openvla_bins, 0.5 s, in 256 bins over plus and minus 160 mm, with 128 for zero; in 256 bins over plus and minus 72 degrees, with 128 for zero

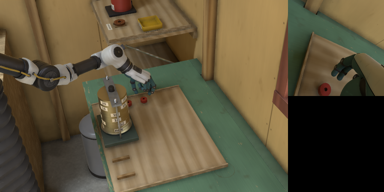R -4 -21 1617, 7 80 60, 99 -1 -10, 42, tips 15 18 124, 24 75 125, 6 75 125, -10 41 66, -22 39 59. Base. Camera 1820, -7 -80 -60

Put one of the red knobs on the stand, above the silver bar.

129 129 127 128 128 128 110 128 128 128 128 128 128 128 128 128 128 128 128 128 128 128 128 128 128
